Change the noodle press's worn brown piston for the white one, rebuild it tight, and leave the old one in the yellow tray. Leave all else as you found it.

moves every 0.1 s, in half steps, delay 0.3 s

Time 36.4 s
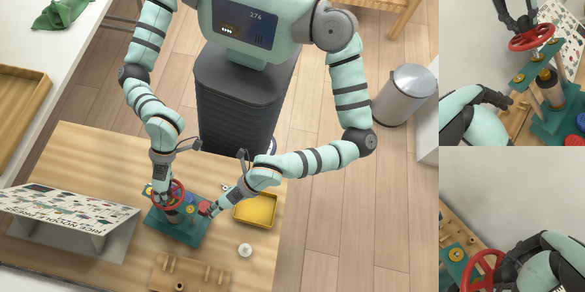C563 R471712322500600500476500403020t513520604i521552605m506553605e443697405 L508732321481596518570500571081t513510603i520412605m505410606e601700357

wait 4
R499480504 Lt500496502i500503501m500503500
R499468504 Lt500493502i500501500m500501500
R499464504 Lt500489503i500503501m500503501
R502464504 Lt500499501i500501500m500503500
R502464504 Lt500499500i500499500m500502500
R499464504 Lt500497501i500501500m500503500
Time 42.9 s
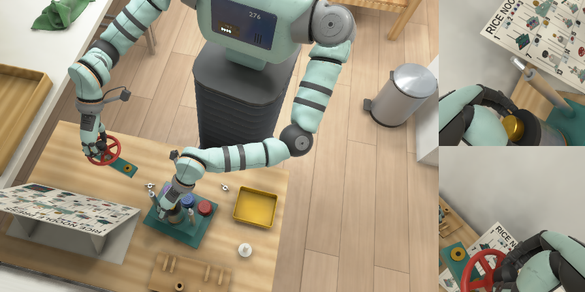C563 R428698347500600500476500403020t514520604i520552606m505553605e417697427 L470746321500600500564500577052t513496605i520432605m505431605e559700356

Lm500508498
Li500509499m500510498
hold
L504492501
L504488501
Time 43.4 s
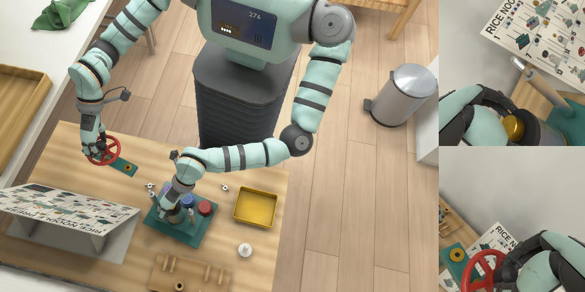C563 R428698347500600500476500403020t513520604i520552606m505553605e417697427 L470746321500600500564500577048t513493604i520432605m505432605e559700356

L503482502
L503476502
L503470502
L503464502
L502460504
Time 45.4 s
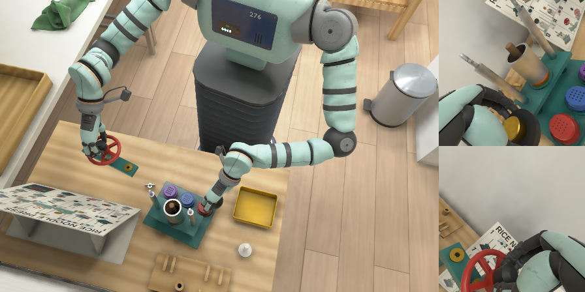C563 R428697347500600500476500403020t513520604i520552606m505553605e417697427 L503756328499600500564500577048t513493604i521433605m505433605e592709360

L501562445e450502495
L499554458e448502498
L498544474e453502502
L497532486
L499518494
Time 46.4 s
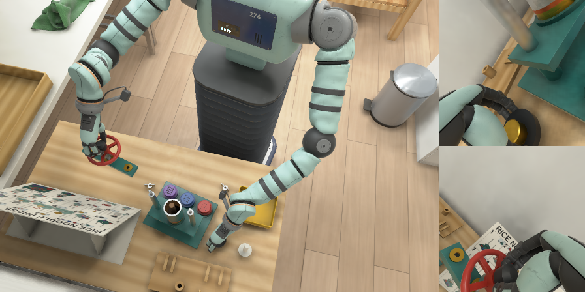C563 R428698347500600500476500403020t513520604i520552606m505553605e417697427 L506786305500600500564500577048t513493604i521433605m505433605e577709360

Lt499500500i500501500m500501500
Lt500501500i500499500m500499500
Lt500501500i500498500m500498500
Lt500501500i500497500m500498500
Lt500502500i500497500m500497500
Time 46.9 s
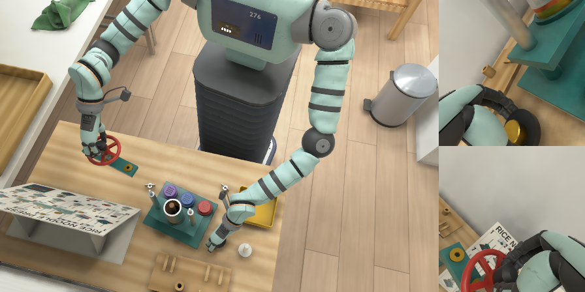C563 R428698347500600500476500403020t513520604i520552606m505553605e417697427 L506786305500600500564500577050t513495605i520432605m505432606e576709360

Lt500503500i500497500
Lt500501500i500497500m500496500
Lt500499500
hold
hold
hold
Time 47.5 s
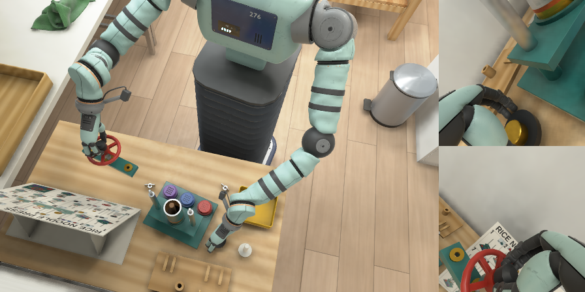C563 R428698347500600500476500403020t513520604i520552606m505553605e417697427 L506786305500600500564500577058t513497605i521427605m505427605e576709360

L503486502
L503466502
Rt500520494 L503440502
L504418501
L502404501
L495398504
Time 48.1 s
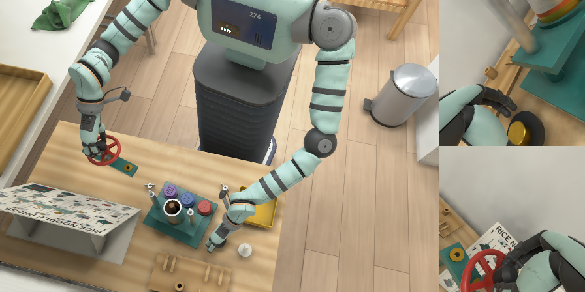C563 R428698347500600500476500403020t513520604i520552606m505553605e417697427 L506781305500600500563500577057t513496605i521426605m505426605e581707358

L484396509i499499500e509462472
L470400516
L457410524
L442418531
L432430536
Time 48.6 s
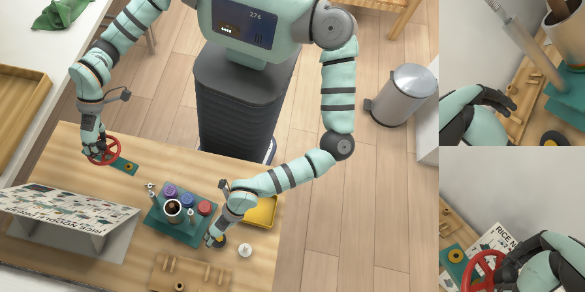C563 R428697347500600500476500403020t511520604i520552606m505553605e417697427 L504758306499600500563501577057t513496605i520426605m505426605e587700353

L424444540
L422458543
L422474543
L434492537
L452506528
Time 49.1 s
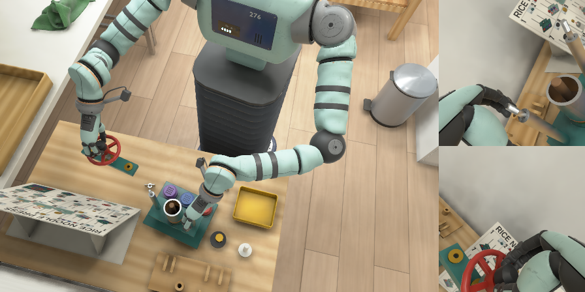C563 R428698347500600500476500403020t511520604i520552606m505553605e417697427 L485737315500600500563500577058t513496604i520426605m505426605e571694350

Rt503520494m500489495 L474510516
L493504507
hold
hold
hold
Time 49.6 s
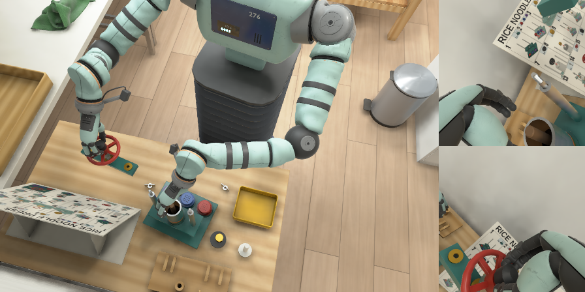C563 R427698347500600500476500403020t512520604i520552606m505553605e417697427 L471737322500600500563500577058t513496604i520426605m505426605e560694352

hold
L502514501t500497500i500503500m500503500
L502532501498500499500t500495500i500505500m500505500
L503530502i500505500m500505500
L503518502t499495500i500505500m500505500
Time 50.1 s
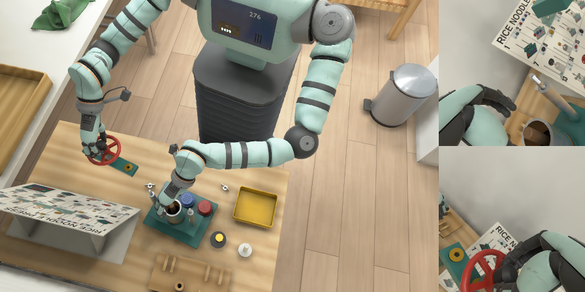C563 R428698347500600500476500403020t513520604i520552606m505553605e417697427 L471737322500600500564500577058t513496604i520426605m505426605e560694352

L503506502t499495500i500505500m500505500
Li500505500m500505500
Lt500496500i500505500m500505500
Lt500496500i500505500m500506500
Lt500496500i500505500m500506500
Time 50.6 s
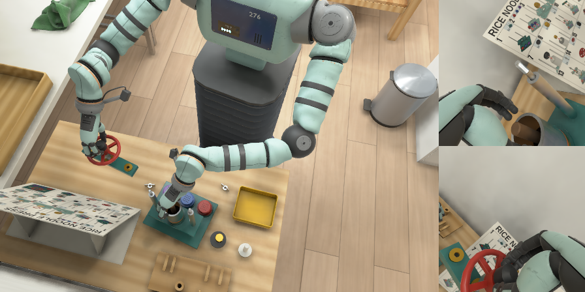C563 R428698347500600500476500403020t513520604i520552606m505553605e417697427 L471744321500600500563500577044t513490605i520433605m505433606e559697354

Lt500496500i500505500m500506500
Lt500496500i500505500m500506500
Lt500495500i500505500m500506500
Lt500495500i500505500m500506500
Lt500495500i500505500m500506500
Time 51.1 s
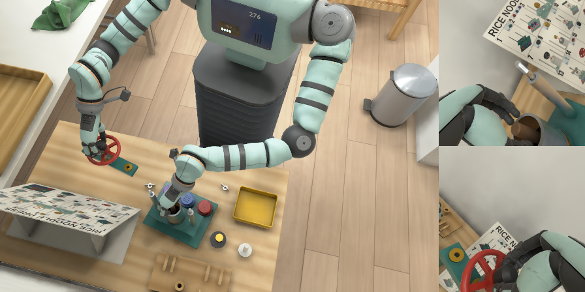C563 R428698347500600500476500403020t513520604i520552606m505553605e417697427 L471744321500600500564500577030t513484605i520440605m505441606e559697354

Lt500495500i500505500m500506500
Lt500495500i500505500m500506500
Lt500495500i500505500m500506500
Lt500499500i500505500m500501499
Li500505500
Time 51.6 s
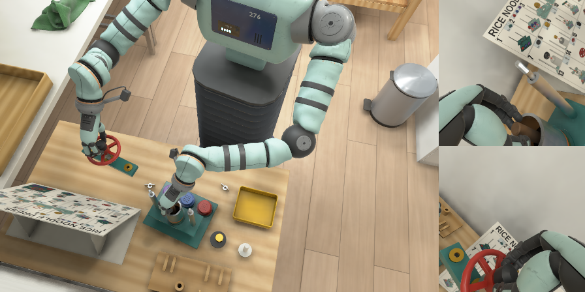C563 R428698347500600500476500403020t513520604i520552606m505553605e417697427 L471744321500600500564500577015t513477605i520448605m505450606e559697354

Lt500497499m500502499
Lt500491498i500502499m500506498
Lt501487497i499503498m500507498
Li499504498
Lm499507497
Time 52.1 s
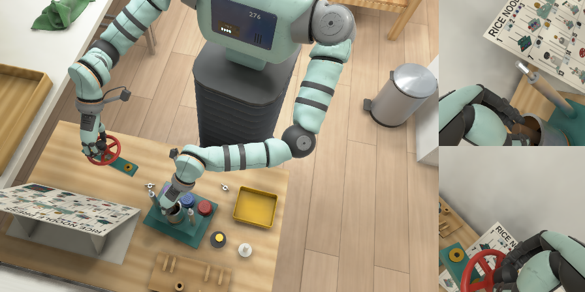C563 R428698347500600500476500403020t513520604i520552606m505553605e417697427 L471744321500600500564500577010t513476605i520453606m505453606e559697354

L503492502
L503488502t501488496i499505498e499490494
L503482502
L503474502
L503464502t500487497
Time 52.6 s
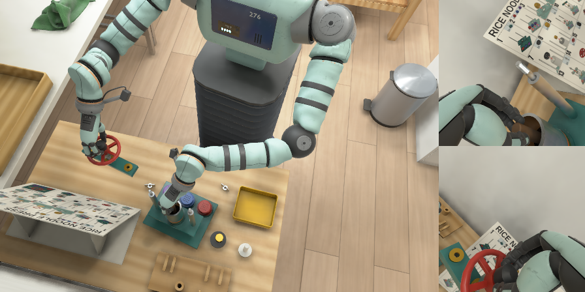C563 R428698347500600500476500403020t513520604i520552606m505553605e417697427 L471743321500600500564500577009t513475605i520453605m505453606e559697354

L503458502t501486496i498506498m500508496
L503450502t501485496
L503444502i498507497
L505442503
L507442505
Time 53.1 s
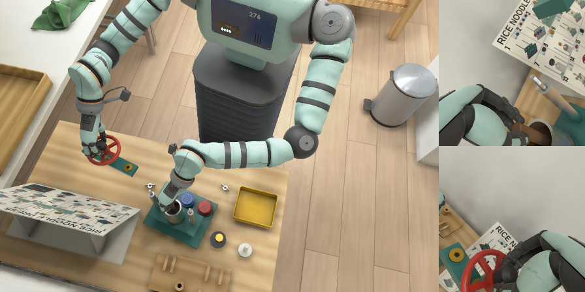C563 R428698347500600500476500403020t513520604i520552606m505553605e417697427 L470735321500600499564500577008t513474605i520453606m505454606e560694352

L525452517500498500500
L546466529t501486495i498510496m499504498
L568488535502498501500
L586510537502496501500e577518497
L594526533501494498500
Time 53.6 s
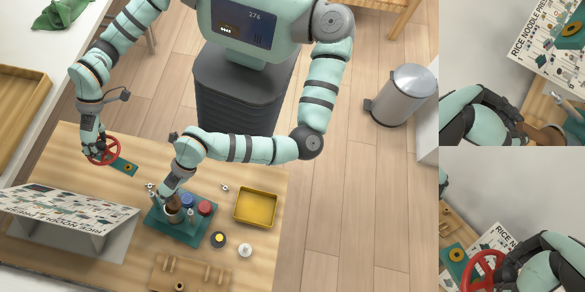C563 R427698347500600500476500403020t513520604i520552606m505553605e417697427 L475721325500600499563501578007t513474605i520451606m505456605e564689348

L594534526501494498500
L593538520
L591542519501496498500
L591544516501494498500
L589544515500494500500
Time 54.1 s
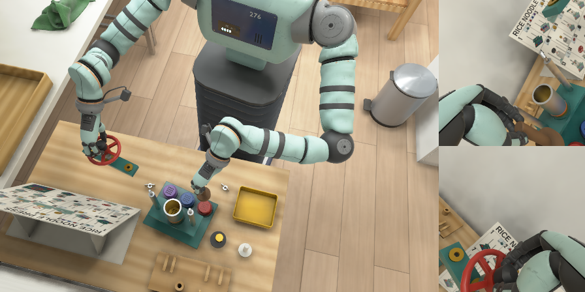C563 R428697347500600500476500403020t513520604i520552606m505553605e417697427 L496727332499600499560501580007t512473604i520451606m505456605e583694349

L589546512500494500500
L586548513501494498500
L584548512501496498500
L579548508500496500500
L568544507500496500500t502486496i498511496m500503499
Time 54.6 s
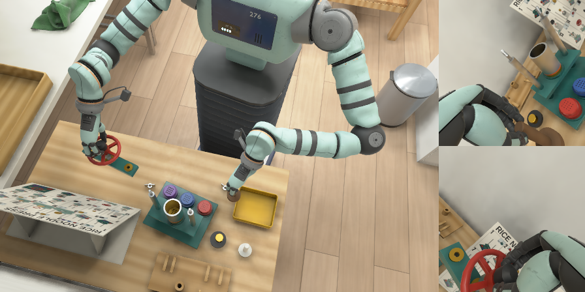C563 R428697347500600500476500403020t513520604i520552606m505553605e417697427 L521740335500600500556501583007t512473604i520451606m505456605e607699358

L555538508
L537528506
L522520503
L512510501500498500500
L505502503
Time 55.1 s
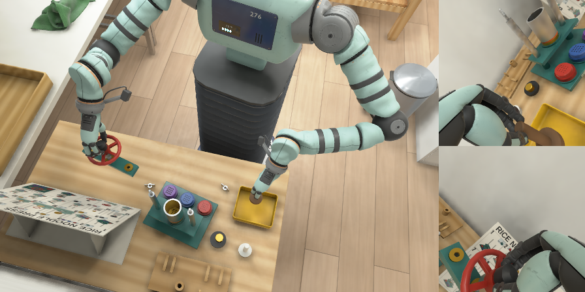C563 R428697347500600500476500403020t513520604i520552606m505553605e417697427 L539753337500600500553500585007t512473604i521452606m505456605e624698368

Le497496493
L501496503
hold
hold
Lt504486496
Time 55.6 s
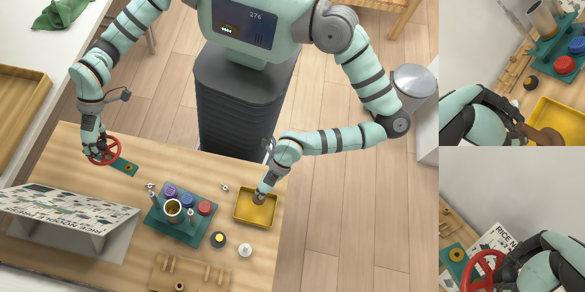C563 R428698347500600500476500403020t513520604i520552606m505553605e417697427 L541756337500600500552500585007t512473605i521452606m505456605e626697370

hold
L499496502
hold
hold
hold
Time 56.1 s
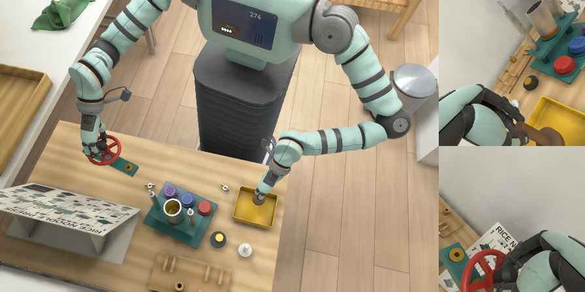C563 R428697347500600500476500403020t513520604i520552606m505553605e417697427 L541755337500600500552500585007t513473605i521452606m505456605e626697369

L503520507497500501500i497512495m500502499
L504544508496500502500
L505548506495500504500
L504540505
L501528506496500502500
L501514506
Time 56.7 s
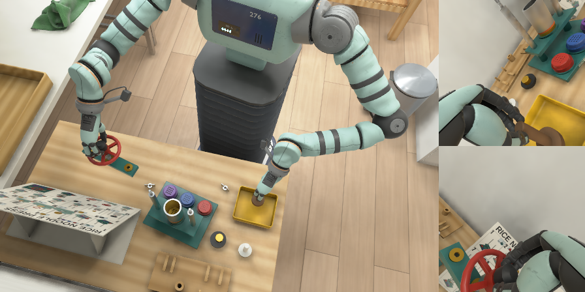C563 R428698347500600500476500403020t513520604i520552606m505553605e417697427 L541761337499600499553501585007t513473605i521452606m505456605e625700371

L502504504
hold
hold
hold
hold
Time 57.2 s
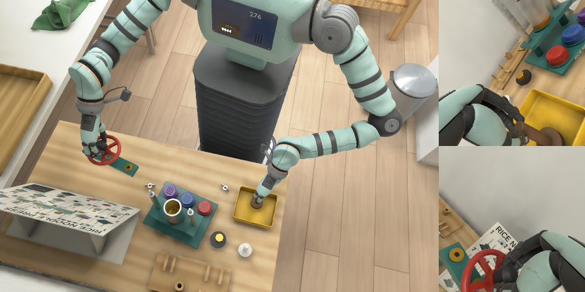C563 R428697347500600500476500403020t513520604i520552606m505553605e417697427 L541767338497600496553505585007t513473605i521452606m505456605e625704375

L502502501t501493498i498506498m500501500
Lt500499500i500500501m500500501
Lt500501500i500499500m500499500
Lt500502500i500499500m500498500
Lt500502500i500498499m500497499
Lt501503500i500497500m500496500
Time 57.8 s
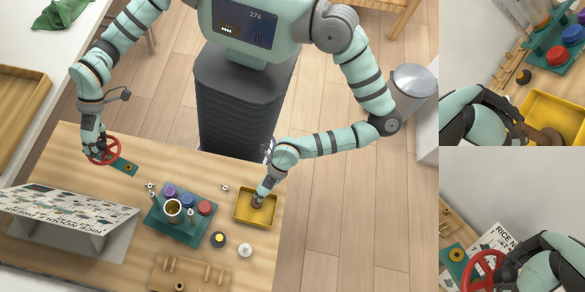C563 R428697347500600500476500403020t513520604i520552606m505553605e417697427 L541767338497600496553505585008t513474605i521451606m505456606e625704375

Lt501507500i500491499m500487500
Lt500511499i499487499m500483500
Lt500510500i499488500m500484500
Lt500505500
Lt500502500
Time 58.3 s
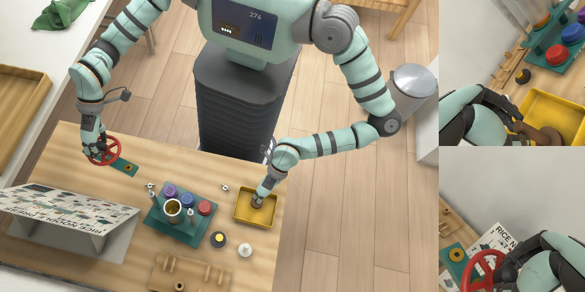C563 R428697347500600500476500403020t513520604i520552606m505553605e417697427 L541768338498600496553504585022t513480605i521444605m505447605e625704375

Li500499500
hold
hold
hold
hold
L502486504
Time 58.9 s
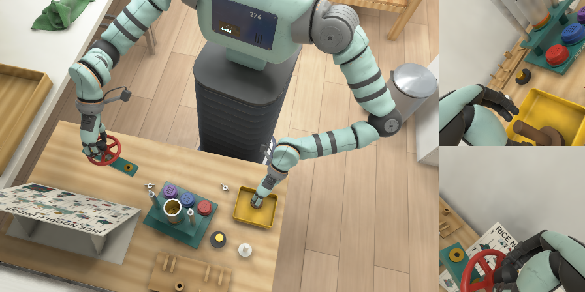C563 R428697347500600500476500403020t513520604i520552606m505553605e417697427 L541768338498600496553505585040t513487604i520434606m505434605e625704375

L501466503
L496456485500498500500
L489456456501496498500
L481466432501494498500e468478454
L473482416501492498500
L469494411503492499500
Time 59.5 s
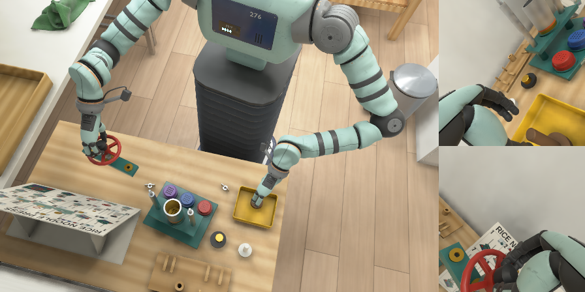C563 R428697347500600500476500403020t513520604i520552606m505553605e417697427 L540761335498600496552504586040t513487604i520434606m505434605e625702373

L469500411503492499500
L471502415501490498500
L475504420501492498500
L479508435500494500500
L487512455
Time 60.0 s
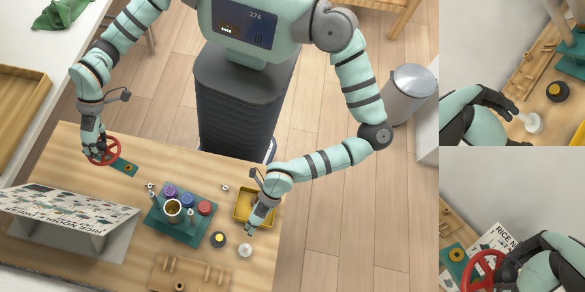C563 R428698347500600500476500403020t513520604i520552606m505553605e417697427 L532759309500600499544501590040t513487604i520434606m505434605e609699359

L495512475498498499500
hold
L502500501
hold
hold
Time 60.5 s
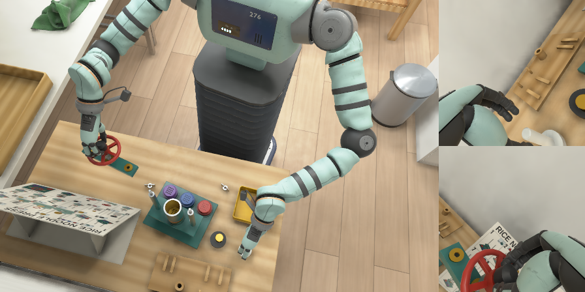C563 R428698347500600500476500403020t513520604i520552606m505553605e417697427 L528762297501600500541500591040t513487604i520434606m505434605e600699356

hold
L504514501t500495500i500506500m500505500
L504530501501500503500
L502528501t500495500i500506500m500505500
L502518501t500495500i500506500m500505500
Lt500496500i500506500m500505500
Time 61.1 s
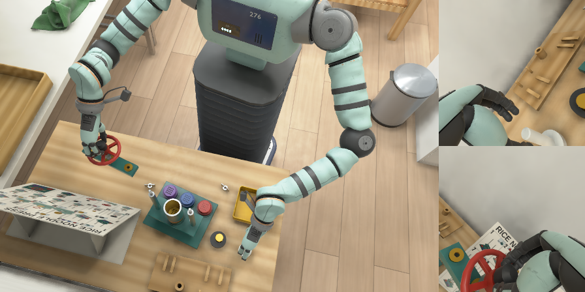C563 R428698347500600500476500403020t513520604i520552606m505553605e417697427 L529765297500600500541500591036t513485605i520437606m505436605e599701357

L502498504t500496500i500506500m500505500
Lt500496500i500506500m500505500
Lt500495500i500506500m500505500
Lt500495500i500506500m500505500
Lt500495500i500507500m500505500
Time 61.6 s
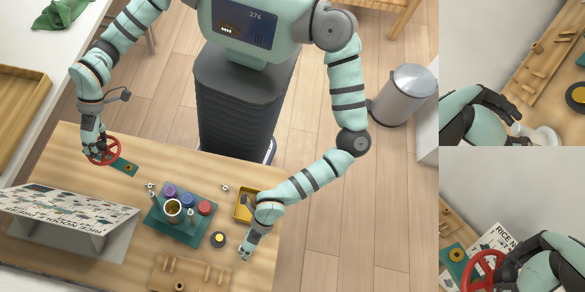C563 R428697347500600500476500403020t513520604i520552606m505553605e417697427 L529769297499600500541500591021t513479605i520446606m505444605e599702357

Lt500495500m500505500
Lt500500499i500501499m500505500
Lt500498500i499502499m500501500
Lt500492498i499506498m500502499
Lt501486496i498509497m500503497
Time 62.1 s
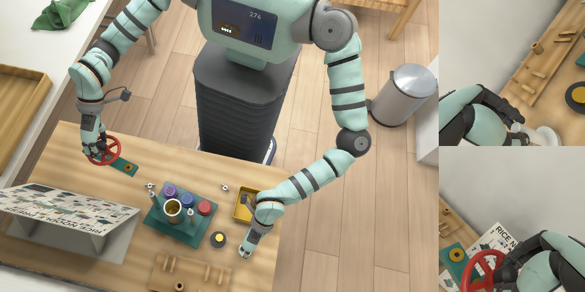C563 R428697347500600500476500403020t513520604i520552606m505553605e417697427 L529769297499600500541500591010t513475605i521453607m505450606e599702357

Li498508498
Li498507498m500504498
Lt502489497m500505498
L502492501
L502488501
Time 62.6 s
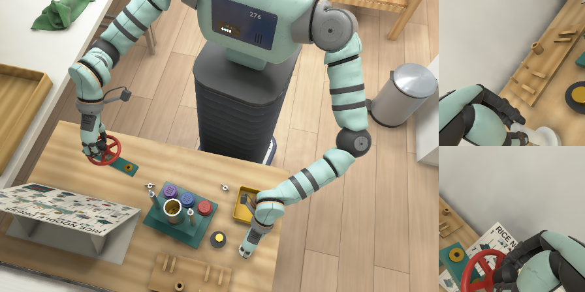C563 R428698347500600500476500403020t513520604i520552606m505553605e417697427 L529769297499600500541500591008t512473605i520454606m505451605e599702357

L501482503
L501476503
L498466503e503482488
L493456503
L472446505500502500500t503487496i498509497m499506498
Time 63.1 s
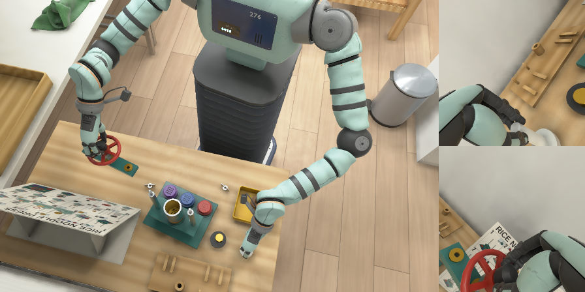C563 R428698347500600500476500403020t513520604i520552606m505553605e417697427 L529767297500600500541500591008t512473605i521454606m505451605e599702357

L449438504500504500500t503485495m499506497
L432438504500508500500i498509496m500507497
L422438505500508500500
L419438505500508500500
L419438505500510500500i497508497
